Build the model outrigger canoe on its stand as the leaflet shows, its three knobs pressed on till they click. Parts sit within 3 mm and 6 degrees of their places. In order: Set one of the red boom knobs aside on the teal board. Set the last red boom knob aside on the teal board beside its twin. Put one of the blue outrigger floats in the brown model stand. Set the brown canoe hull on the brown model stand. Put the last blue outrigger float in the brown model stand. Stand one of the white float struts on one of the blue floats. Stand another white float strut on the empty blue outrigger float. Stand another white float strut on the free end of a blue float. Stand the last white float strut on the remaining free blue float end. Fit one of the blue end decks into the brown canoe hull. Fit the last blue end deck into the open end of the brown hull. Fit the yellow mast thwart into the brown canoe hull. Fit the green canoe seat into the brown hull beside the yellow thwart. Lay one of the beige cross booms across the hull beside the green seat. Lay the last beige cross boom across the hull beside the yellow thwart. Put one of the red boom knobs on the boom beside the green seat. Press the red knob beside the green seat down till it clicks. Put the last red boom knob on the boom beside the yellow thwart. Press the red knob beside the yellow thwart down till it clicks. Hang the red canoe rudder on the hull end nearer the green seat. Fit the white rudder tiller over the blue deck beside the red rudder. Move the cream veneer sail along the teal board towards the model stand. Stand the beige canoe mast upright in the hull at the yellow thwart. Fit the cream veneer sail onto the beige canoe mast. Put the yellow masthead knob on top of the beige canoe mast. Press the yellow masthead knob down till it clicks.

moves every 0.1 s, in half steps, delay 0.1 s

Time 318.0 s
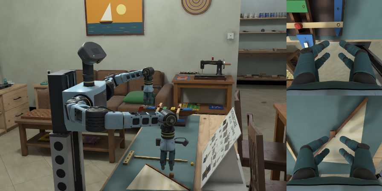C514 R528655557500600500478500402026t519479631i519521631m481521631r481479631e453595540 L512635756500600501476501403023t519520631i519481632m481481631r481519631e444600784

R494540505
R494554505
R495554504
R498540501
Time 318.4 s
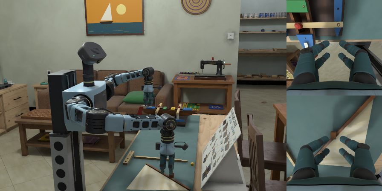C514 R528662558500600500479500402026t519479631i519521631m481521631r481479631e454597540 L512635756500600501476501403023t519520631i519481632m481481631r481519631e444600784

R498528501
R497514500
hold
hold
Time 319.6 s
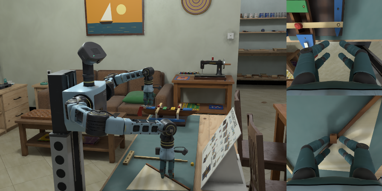C514 R528666558500600500479500402020t519482631i519518631m481518631r481482631e454599540 L512635756500600501476501403023t519520631i519481632m481481631r481519631e444600784

Rt500505500i500495500m500495500r500505500
Rt500505500i500495500m500495500r500505500
Rt500499500i500500499m500495500r500505500
Ri500500499m500495500r500505500
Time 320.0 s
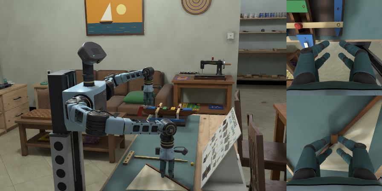C514 R528666558500600500479500402013t519486632i519515632m481513631r481487631e454599540 L512635756500600501476501403023t519520631i519481632m481481631r481519631e444600784

Rt500499499m500495500r500505500
Rm500495500r500505500
Rt500502499i500498499m500499499r500501499
Rt500511496i500484494m500486493r500514493
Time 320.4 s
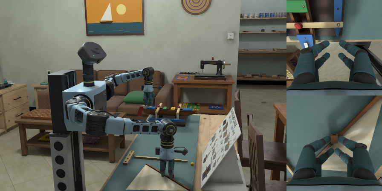C514 R528666558500600500479500402015t519485631i519516631m481507631r481493631e454599540 L512635756500600501476501403023t519520631i519481632m481481631r481519631e444600784

Rt500520491i500471485m500474483r500526483
Rt500525487i500464477m500467475r500533475
Rt500524487
hold
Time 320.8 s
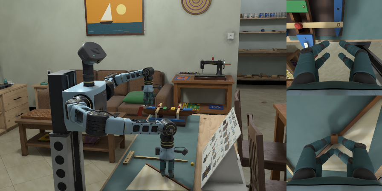C514 R528666558500600500479500402009t519488630i519513630m481505630r481495630e454599540 L512635756500600501476501403023t519520631i519481632m481481631r481519631e444600784

R498488501i500465477
R498470501
R499452508500496500500
R499440524500492500500
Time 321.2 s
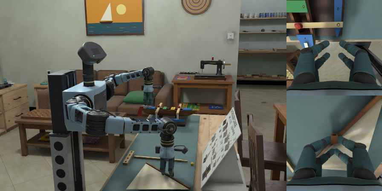C514 R528664558500600500479500402009t519488630i519513630m481505629r481495629e454599540 L512635756500600501476501403023t519520631i519481632m481481631r481519631e444600784

R502446560500482500500e519478513
R506464603500470500500e537478527
R510482639500458500500
R509494660500448500500
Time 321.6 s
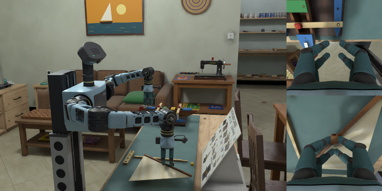C514 R529656569500600500490500400009t519488630i519513630m481505629r481495629e456596542 L512634755500600501477501403023t519520631i519481632m481481631r481519631e444600784

R508498666500440500500
R508498669501434502500e571496571
R508498669501428502500e572494583
R508498669501424502500
